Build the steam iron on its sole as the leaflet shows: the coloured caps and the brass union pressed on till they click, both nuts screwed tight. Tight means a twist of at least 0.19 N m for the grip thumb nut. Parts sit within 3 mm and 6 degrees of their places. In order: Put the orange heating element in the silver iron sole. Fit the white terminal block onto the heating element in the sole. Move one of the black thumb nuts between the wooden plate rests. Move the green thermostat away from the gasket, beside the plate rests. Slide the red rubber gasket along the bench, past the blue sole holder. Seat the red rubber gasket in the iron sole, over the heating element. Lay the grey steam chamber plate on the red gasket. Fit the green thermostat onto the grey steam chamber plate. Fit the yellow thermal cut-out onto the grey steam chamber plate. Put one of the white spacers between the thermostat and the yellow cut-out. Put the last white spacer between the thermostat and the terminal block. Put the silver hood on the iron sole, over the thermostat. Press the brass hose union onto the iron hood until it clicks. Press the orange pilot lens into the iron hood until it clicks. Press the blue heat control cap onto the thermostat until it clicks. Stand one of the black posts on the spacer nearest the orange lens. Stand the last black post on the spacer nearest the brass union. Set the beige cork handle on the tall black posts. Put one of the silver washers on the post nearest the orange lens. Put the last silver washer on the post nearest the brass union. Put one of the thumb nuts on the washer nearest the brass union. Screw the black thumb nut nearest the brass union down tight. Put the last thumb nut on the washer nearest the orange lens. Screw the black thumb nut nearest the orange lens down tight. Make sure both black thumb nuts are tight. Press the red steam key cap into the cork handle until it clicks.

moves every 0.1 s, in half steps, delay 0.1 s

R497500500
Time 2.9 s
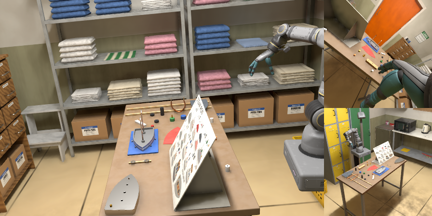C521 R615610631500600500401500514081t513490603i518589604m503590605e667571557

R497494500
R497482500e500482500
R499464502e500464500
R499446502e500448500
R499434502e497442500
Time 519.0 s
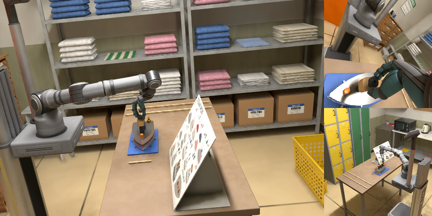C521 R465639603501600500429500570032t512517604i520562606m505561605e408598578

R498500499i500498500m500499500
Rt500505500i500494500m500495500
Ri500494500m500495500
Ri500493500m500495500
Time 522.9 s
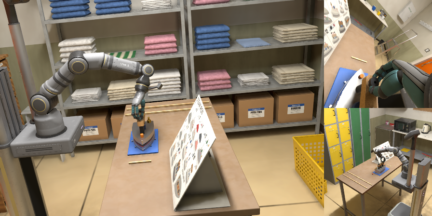C521 R464640602501600500437501423018t512522604i520553606m505552605e405573609

hold
R503498503500510500500
hold
hold
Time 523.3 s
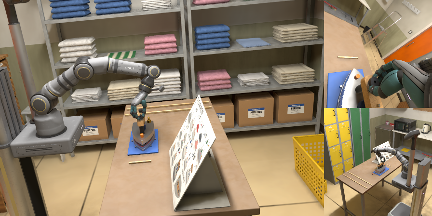C521 R464640603500600500418500442018t513522604i520554606m505552605e409578609

hold
Rt502506499i499493498m500497499
Rt500501500i500499500m500499500
Rt500499500i500501500m500501500
Rt500498500i500501500m500501500
Rt500497500i499501500m500501500
Rt500497500i499501499m500502499
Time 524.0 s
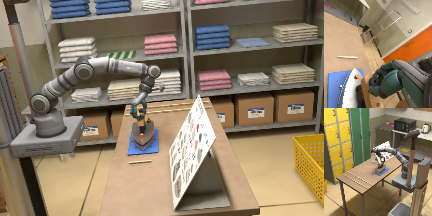C521 R465639603500600500418500443022t513521604i520557606m505555606e409579609

Rt500496500i499506499m500507499
Rt500498500i500506499m500507499
Ri500504499
Ri501500500m501501500
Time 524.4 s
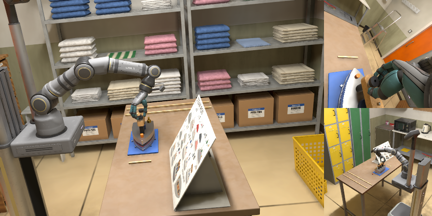C521 R465639603500600500418500443030t512518604i519560606m505559605e409579609

R498500499500480500500
R498500499500438500500i500499500
R498498499500396500500m500499500e448432500
R498498499500370500500
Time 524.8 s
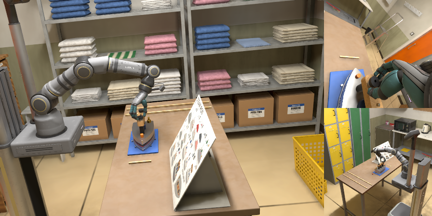C521 R465640603500600500421500439032t512517604i520562605m506562605e407577609

R500498500500358500500
R500498500500354500500
R500498500500354500500
R497498500500354500500
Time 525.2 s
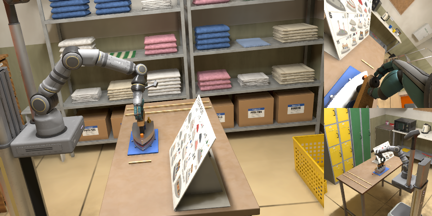C521 R465640603500600500488500401032t512517604i520561605m506561605e396564608

R497498500500354500500
R497498500500354500500
R497500500500360500500
R497500500500374500500
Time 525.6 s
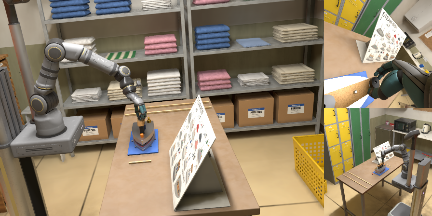C521 R465640603499600500563501423032t512517604i520561605m505561605e380554607

R500500500501388498500e462492465
R503498497501394498500
R505500497503396497500
R505496497503394497500
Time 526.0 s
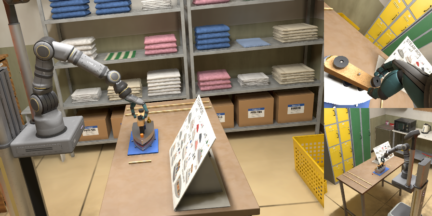C521 R464640603498600500598502479032t512517604i520561605m505562605e372552603

R507492498504384495500
R505486497504372495500e507622298
R505486494504362495500e527652318
R504490493504356495500
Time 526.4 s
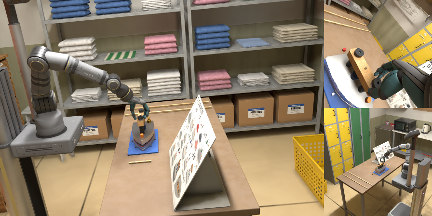C521 R464641604498600499595503531032t512517604i520561605m505561605e372561578

R502498491504354498500
R501504496504352501500
R500506497503352503500
R500506500500352503500
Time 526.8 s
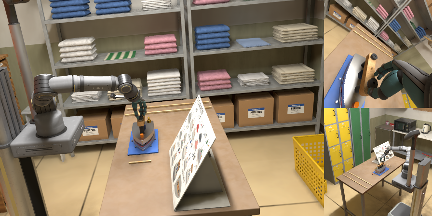C521 R465639603501600499536500593032t512517604i520561605m505561605e382584561

R499506502500352503500
R497504503499354504500
R496504502499382504500
R496504502499416504500
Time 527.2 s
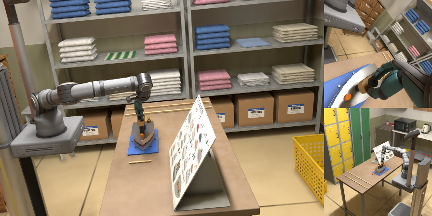C521 R465639602502600500458501591032t512517604i520561605m505561605e401595570

R494504500499452504500
R497502500
hold
Rt500501500i500499500m500498500
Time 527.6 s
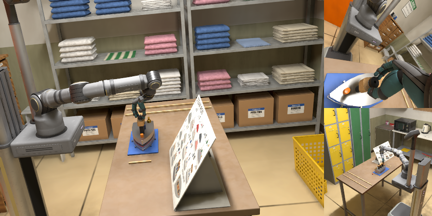C521 R465640603500600501428500569032t512517604i520561605m505561605e408597579

Rt500504500i500496500m500495500
Rm500495500
Rt500504500i500496500m500495500
Rt500503500i500496500m500495500
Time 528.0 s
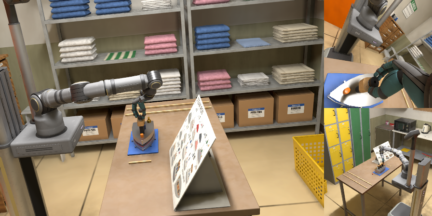C521 R465640603500600501427500568027t512519604i520559605m505558605e409598580

Rt500499500i500496500m500495500
Ri500496500m500500499
Rt500504500i500499500m500498499
Rt501510498i499497499m500495498
Rt501511498
R498500499500504500500t501509498i499496498
R498500499498536499500t501509498i500495499m499494498e479500463
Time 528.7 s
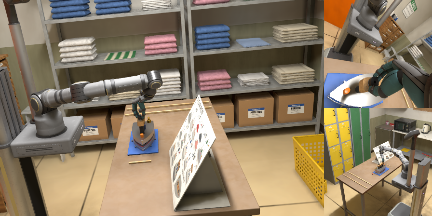C521 R465640603500600500427500568020t513522604i520555605m506554605e409597580

R498500499498582499500
R500500497500618500500t501510498i500495499
R498498499502640501500t502511497i499494498
R498498499503648500500t502512497m500494498
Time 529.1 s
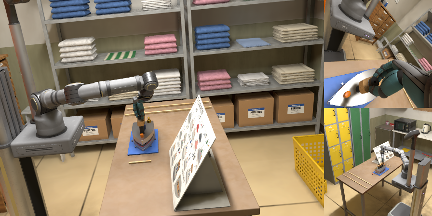C521 R465640603501600499453501588019t512522604i520555605m505553605e402596572

R498498499503650500500t503513496i499494498
R497498500503650500500t503513497
R497498500503650500500m500493497e392388510
R497500500503650500500
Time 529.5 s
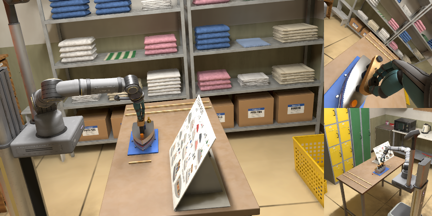C521 R465640603500600498532501595019t511522604i520555605m505553605e384585561

R496500502501648498500
R496502502501640498500
R496504502501628498500
R497502500500618497500e495416688
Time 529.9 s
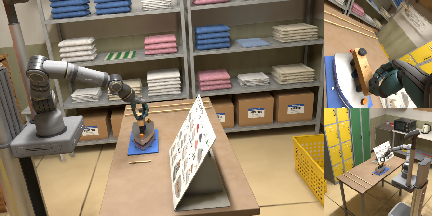C521 R465640603498600499590502543018t510523604i520554605m505553605e372563575

R497498500500610497500
R497496500500606497500t507512497
R499496502500606497500
R499496502498618496500
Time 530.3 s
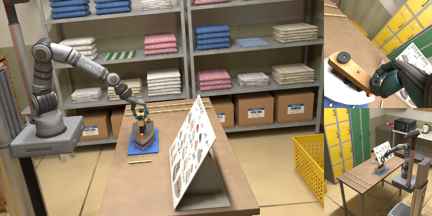C521 R465640602498600500598502482018t510524604i520555605m505554605e372552601

R500496503497632497500i498492498
R500498503495642496500
R503498503496648499500
R503498503496650499500
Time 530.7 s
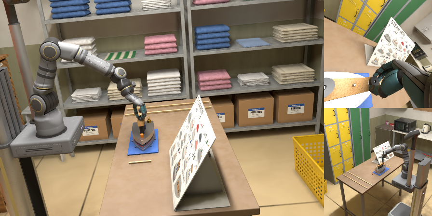C521 R464640602499600502565502424018t513524604i520556605m505554605e379554607

R502498504497650500500
R500498503497650500500
R500498503497650500500e599586508
R500498503499650502500
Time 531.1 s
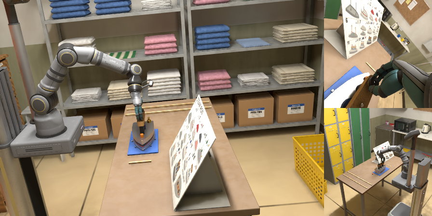C521 R464640602501600501489501401019t513523604i520555605m505553605e395563609

R502498501499638502500
R502498501500598503500
hold
R500498500499522502500
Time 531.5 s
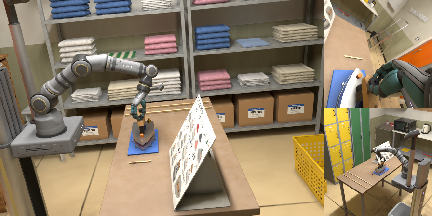C521 R464640603501600500424501435019t513523604i520555605m505553605e407576609

Rt502512497
hold
hold
Rt501512497
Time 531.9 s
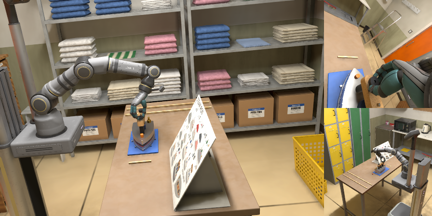C521 R464640603500600500418500443019t513522604i520556605m505553605e408578609

Rt501506499i500496499m500497499
Rt501500500i500501500m500501500
Rt500499500
Rt500498500i500502500m500501500
Rt500498500i500502500m500502500
Rt500497500i500503500m500503500
R501500498t500497500m500504500
Rm500505500
Ri500501500
hold
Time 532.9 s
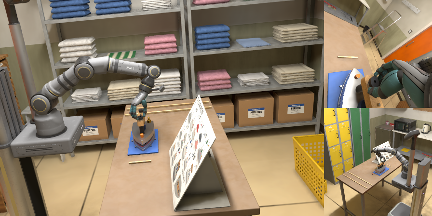C521 R465640603500600500418500443028t513518604i520560605m505558605e409578609

R500498500500472500500
R500498500500430500500
R500498500500390500500e445428500
R498498499500366500500
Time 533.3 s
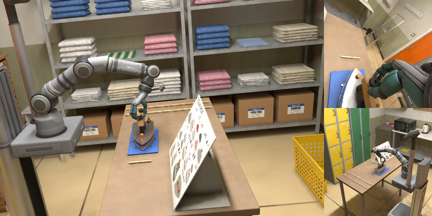C521 R465640603500600500426500433030t513518604i520561605m505561605e407576610

R498498499500358500500
R498498499500354500500
R499498502500354500500
R497498500500354500500
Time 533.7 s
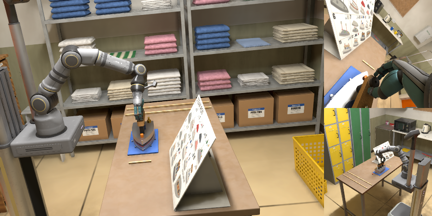C521 R465640603500600500492500400030t513518604i520561605m505561605e395563609

R497500500500354500500
R497500500500354500500
R497500500500364500500
R499498502501378498500
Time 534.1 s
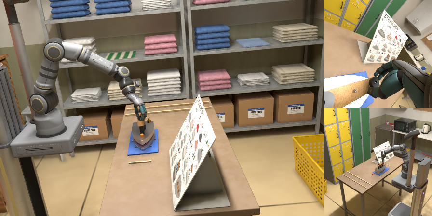C521 R465640603499600500566501425031t513518604i520561605m505561605e379553607

R501498498501392498500
R503500497501398498500e479506435
R504500495501400498500
R505498497503398497500m501499500
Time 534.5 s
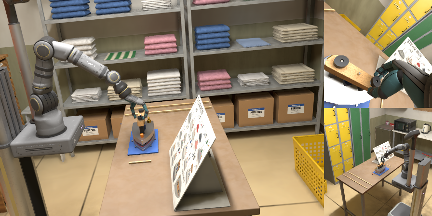C521 R464640603498600500597502474031t513518604i520561605m505562605e372551603

R505492497504386495500
R505486497504374495500
R505486494505362497500
R505490494505356497500
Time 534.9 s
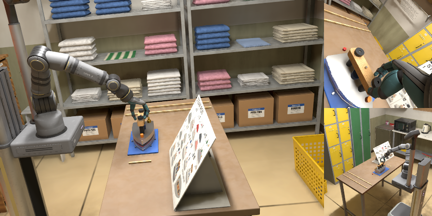C521 R464641603498600498592502540031t513518604i520561605m506561605e372560579

R502496494506354500500
R501502496504354501500
R500504497503354503500e616610509
R498504499502354501500
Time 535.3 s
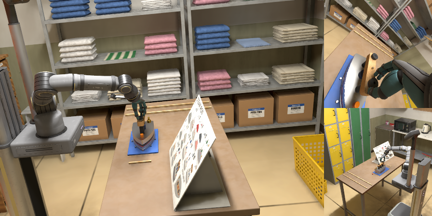C521 R465639603501600499545501589031t513518604i520561605m506561605e382582562

R498504499500352503500
R497504500500354503500
R497504503499382504500
R497504503499416504500
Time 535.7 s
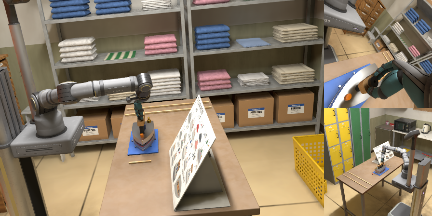C521 R465639602502600500467501594031t513518604i520561605m506561605e401594571

R497502500499454504500
R497502500499478504500
hold
Rt500502500i500498500m500498500
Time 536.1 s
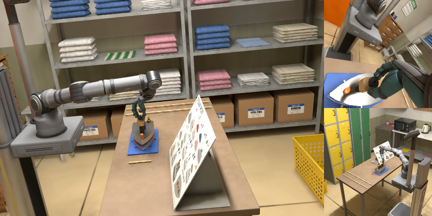C521 R465640603501600501429500570031t513518604i520561605m506561605e408597580

Rt500505500i500495500m500494500
Ri500495500
Rt500505500i500495500m500494500
Rt500499500i500495500m500494500
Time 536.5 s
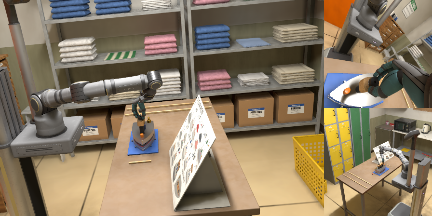C521 R465640603500600500427500569024t513520605i520557605m506556606e408597580

Rt500501500i500499500m500499500
Rt500506498i500498499m499497498
Rt501513497i499497498m499496497
R501500498500502500500t501516496i499494498m499493497
R500498500500536500500t501514496
R500498500498580499500e446484431
R498498499500620500500
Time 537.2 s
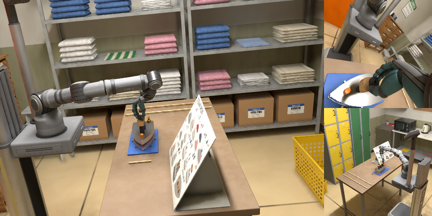C521 R465640603500600500428500569020t513522604i520555605m505554605e408597579

R498498499501640498500t501513497
R498498499503646500500
R500498500503648500500
R499498502503650500500e380410474
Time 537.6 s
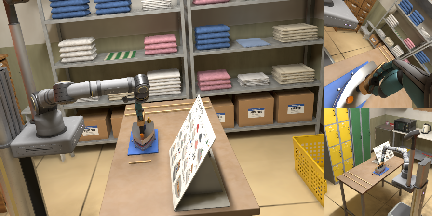C521 R465640603500600499481501598019t513522604i520555605m505554605e393591565

R499498502503650500500
R499498502503650500500
R499500502501648498500
R497502500501638498500
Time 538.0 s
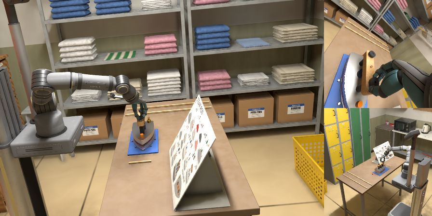C521 R465640603499600499567502574019t512522604i520554605m505554605e376575564

R497502500500626497500
R497500500500616497500e495418682
R498498499500608497500
R498496499500602497500
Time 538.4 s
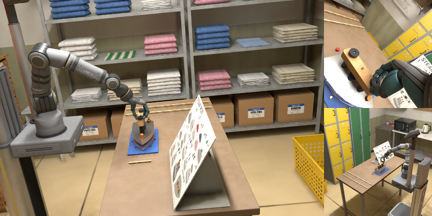C521 R465641603498600500599502512019t510523604i520554605m505555605e372554591

R498496499500600497500
R500496500497612497500t505511497m500491497
R500496500497628497500
R502496501497640497500i498492498
